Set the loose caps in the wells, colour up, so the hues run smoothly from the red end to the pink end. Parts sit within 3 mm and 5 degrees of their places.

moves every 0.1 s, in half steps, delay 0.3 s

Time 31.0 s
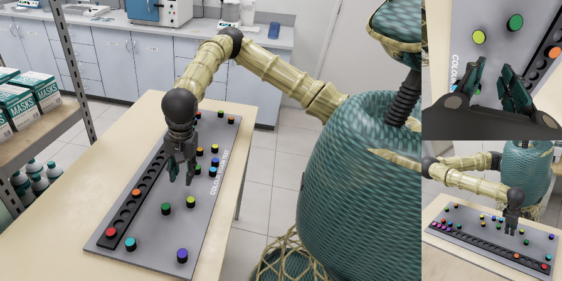C537 R486639388500600501403500523036e520576505

R510500394e465492404
R509500396e469494405
R508500400e474494408
R507502410e479498417
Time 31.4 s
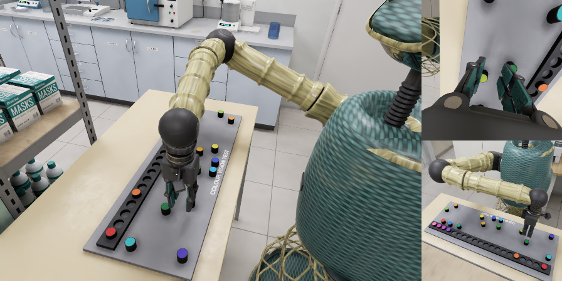C537 R488639365500600501403500523036e511574484

R506502422
R505504438
R505506452
R504508468
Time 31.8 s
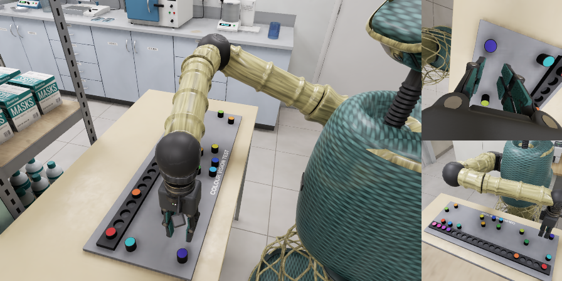C537 R489639346500600501403500523036e505572464

R501510482
R501508492
hold
hold
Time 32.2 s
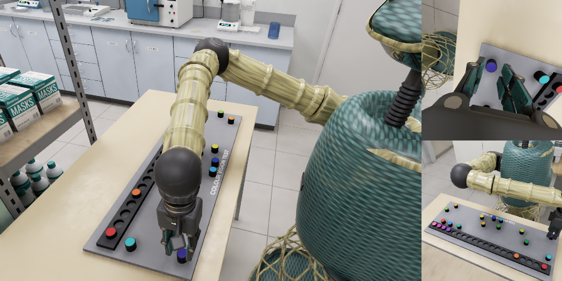C537 R490640335500600501403500523036e503572453

hold
R500510500
R500522500
R500524500
R500518500500500500464
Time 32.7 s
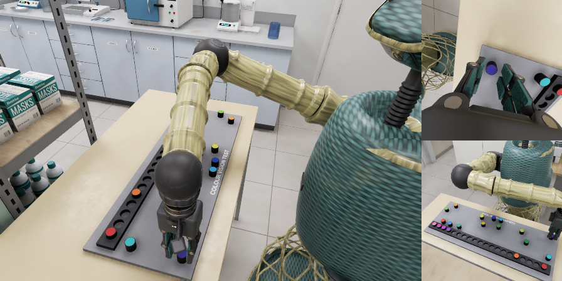C537 R491641334500600500403500523036e503573452

hold
hold
hold
hold
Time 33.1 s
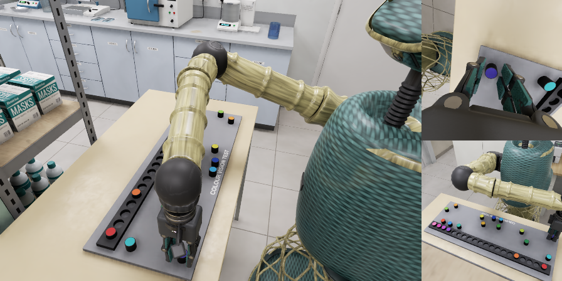C537 R490645334500600500403500523036e502575452

hold
R500486500
R501472504
R500460522
R496458544
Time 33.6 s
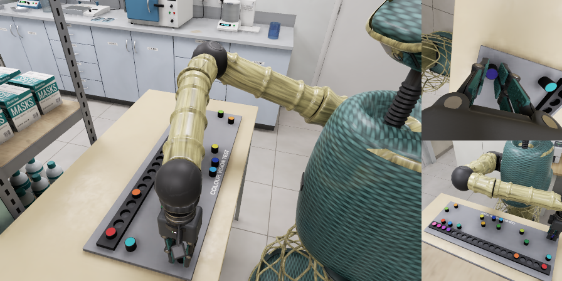C537 R490645334500600500403500523022e502575452

R493470572
R489488594
R488496606e522510600
R488498610e526514600
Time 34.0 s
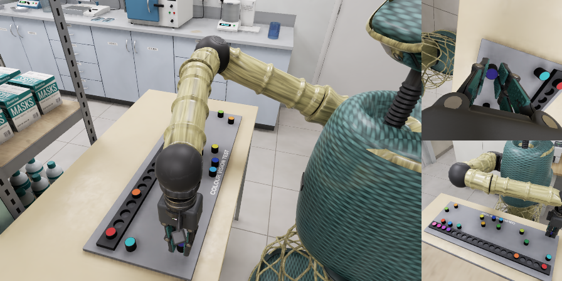C537 R490638339500600500403500523022e504571457

R488498610e530512599
R488498608
R490500608
R490500610
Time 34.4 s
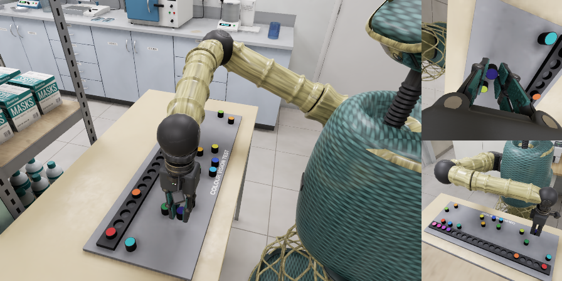C537 R488636361500600500403500523022e509572478

R488498610e548516592
R488498608e549520586
R488498608
R488498608
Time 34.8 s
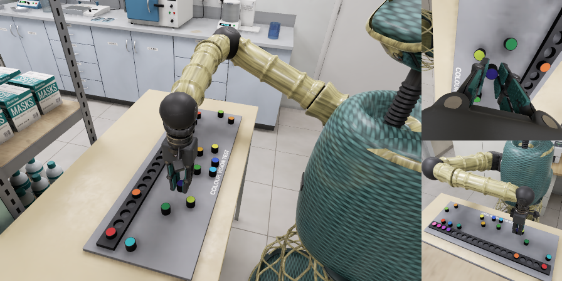C537 R485637381500600500403500523022e517574499

R488496608
R488498610e559520574
R488498610e560524570
R488500610
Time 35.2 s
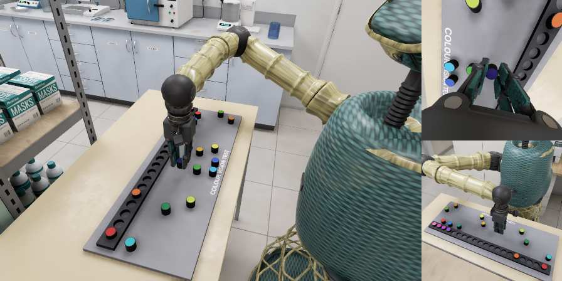C537 R483636405500600500403500523022e529578518

R488500608
R488498608500500500500
R488498606e560520550
R489498604e557522545
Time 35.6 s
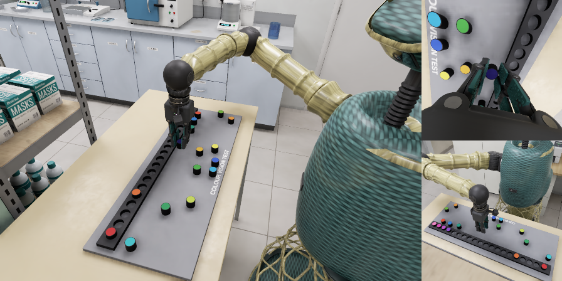C537 R480636432500600500403500523022e542583534

R489502592
R491504580
R493512562
R496520544
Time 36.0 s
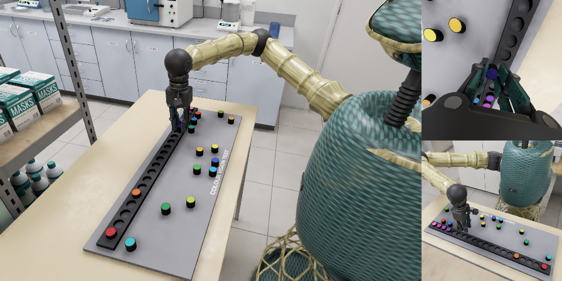C537 R477636453500600500403500523022e556587545

R498524524
R499520508
R498512500
hold
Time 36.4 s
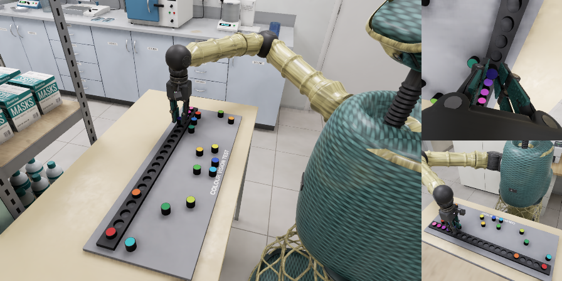C537 R476638468500600500403500523022e563589550

hold
hold
R500506498
R500516498
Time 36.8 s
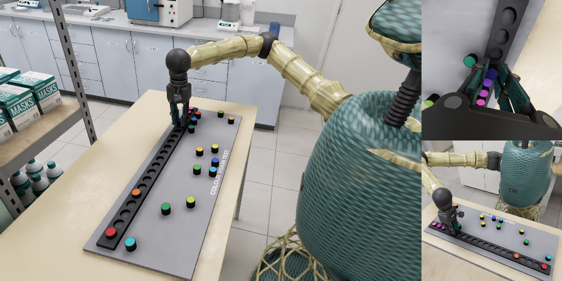C537 R475642471500600501403500523022e564591551

R500522498
R500520498
R500512498e498512502
hold
hold
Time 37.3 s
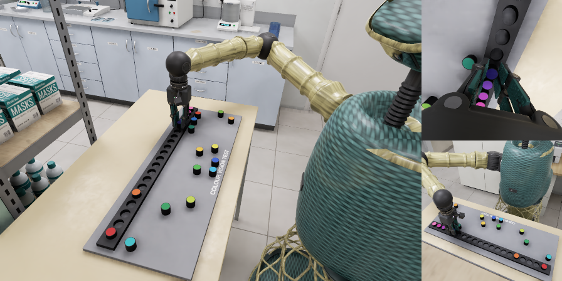C537 R475645471500600500403500523022e564592551

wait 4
R501498496
hold
hold
R500498498498500500513
hold
hold
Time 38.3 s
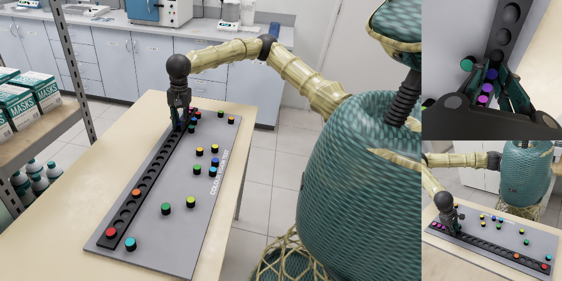C537 R475646470500600501403500523022e563593551

hold
R500494498
R500482498
R506468491
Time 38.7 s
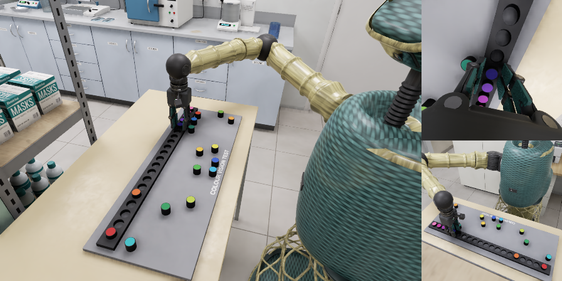C537 R475646470500600500403500523036e563593551

R515460476
R529466455
R543484435
R552496420e479488484
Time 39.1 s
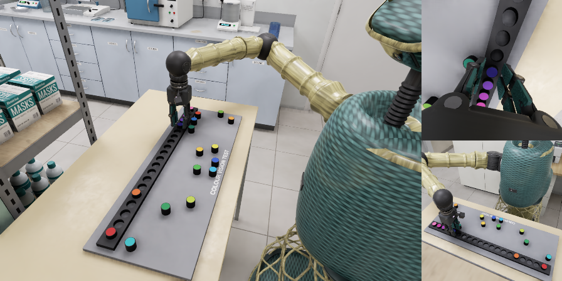C537 R475644470500600500403500523036e564591551

R555500415e473490481
R557500413e470484476
R557500411e466482473
R559500413500500498500e463484471
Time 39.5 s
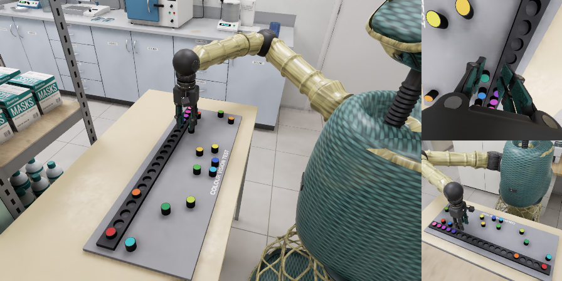C537 R483638459500600500403499523036e561587548

R557502415
R551502422
R545500431
R537502442
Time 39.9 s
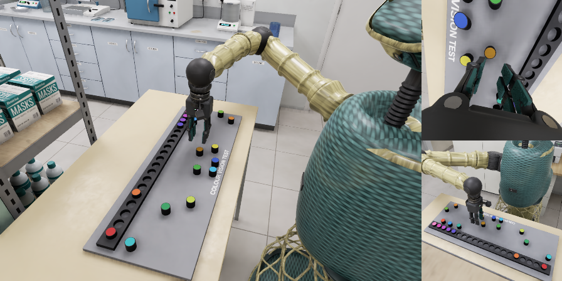C537 R497638438500600501403499523036e554584543

R529504453e472494476
R521506465
R514510478
R508510489
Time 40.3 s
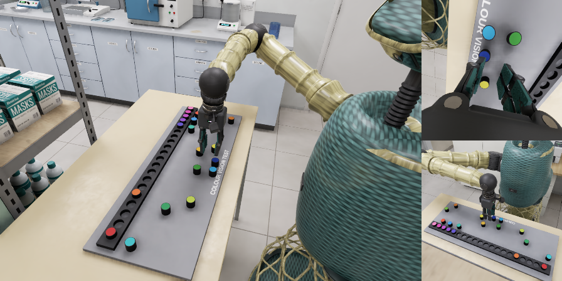C537 R507638423500600501403500523036e547579536

hold
hold
hold
R500514500
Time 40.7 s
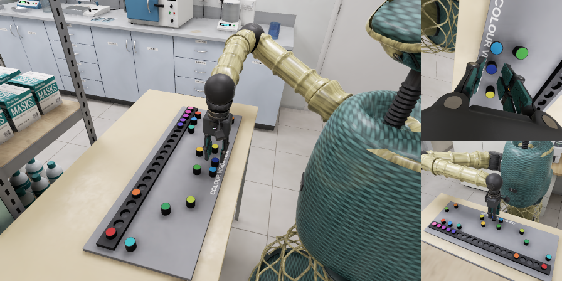C537 R510640418500600501403500523036e543579533

R500526502
R500528502
R500522500500502500464
R500512500
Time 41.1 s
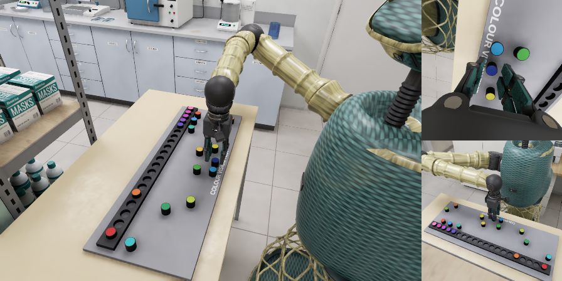C537 R510642418500600500403500523036e543579533

R500502500
R500498500
hold
hold
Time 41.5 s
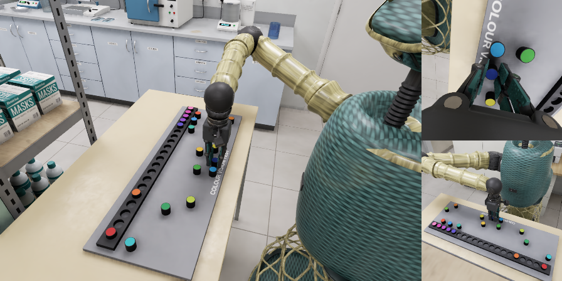C537 R510646418500600500403500524023e542581533

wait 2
R500488500
R498474502
R490460508e511490506
R482456521
R463468544
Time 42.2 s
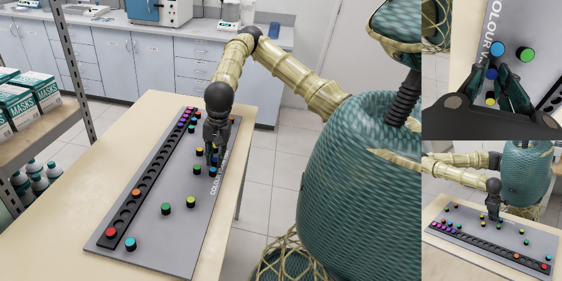C537 R510646418500600500403500524022e543581533

R448480561
R440492572
R435498577e531524532
R434500579e525526527
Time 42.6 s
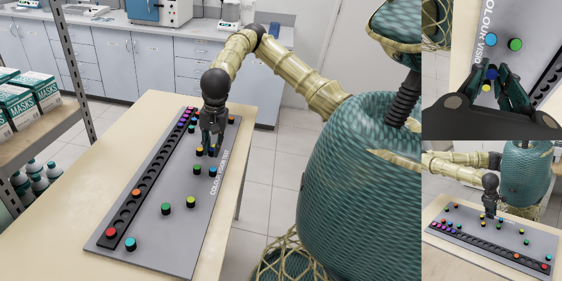C537 R507638422500600500403500524022e547579536

R435500577
R437500576
R440500570
R446502563
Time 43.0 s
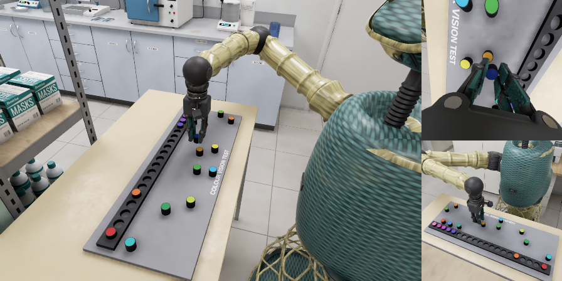C537 R492636440501600500403501524022e553584542

R453506554e506518509
R464516540e504520509
R474524528
R487522514
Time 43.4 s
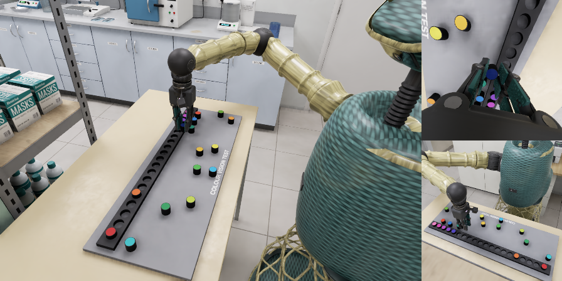C537 R479636455501600500403501524022e557586545

R497518504
R500512500
hold
hold
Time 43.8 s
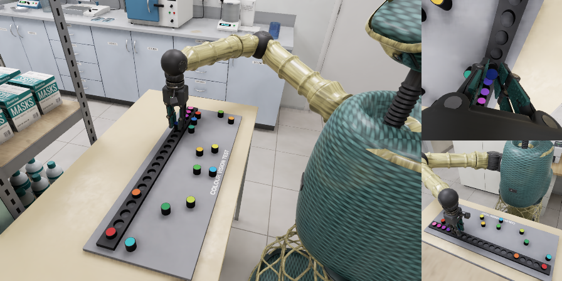C537 R473640462501600500403501524022e557589546

R500498498
R500500498
R500508498
R500516498
R500520500
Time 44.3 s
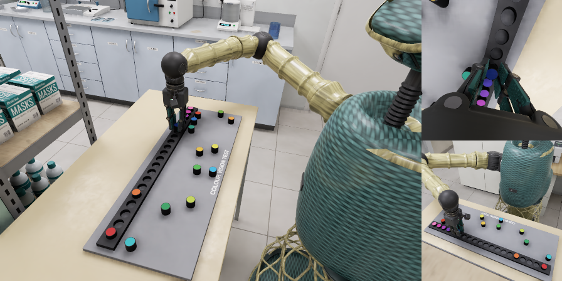C537 R473642462500600501403500524022e557590547

R500518500
R498516498
hold
R500500498
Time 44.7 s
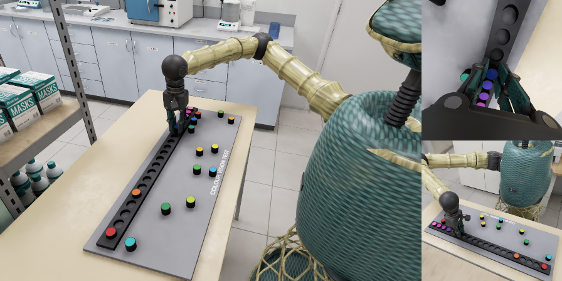C537 R473645462500600501403500524022e557591547

hold
R500500498498498502513
hold
R500498500500500500500
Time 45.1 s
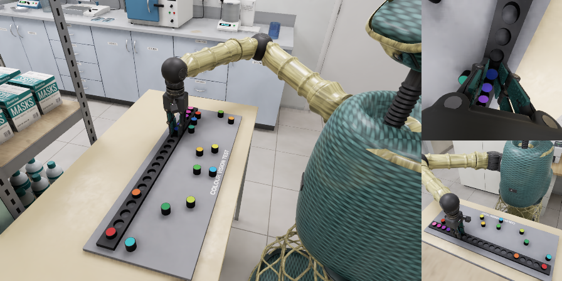C537 R473647462500600501403500524022e557592547

hold
hold
R500496498
R500492498500502500500
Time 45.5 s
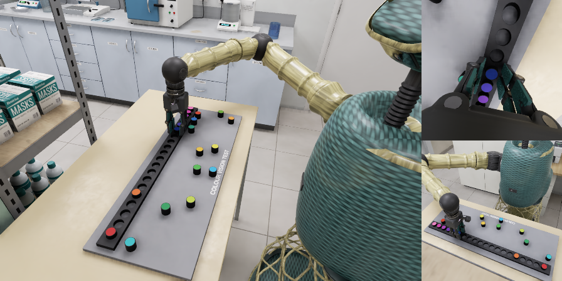C537 R473646462500600500403500524035e557592547

R500486500500516500500
R500482500500530500500
R502480502500536500500
R506480503500536500500e507492503
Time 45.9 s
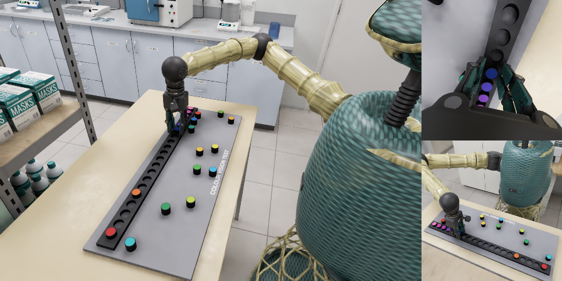C537 R473645462500600500403500525035e557591547

R510480510500536500500e513496506
R515482517500538500500
R518486524500538500500
R522490526500538500500
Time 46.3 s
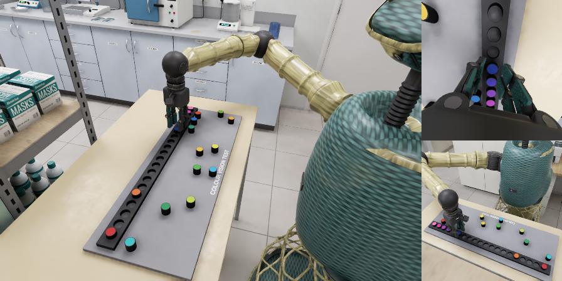C537 R474642463500600500412500547035e558589547

R525496529500538500500
R525498529500538500500
R521498528500540500500
R520500526500540500500e530506516
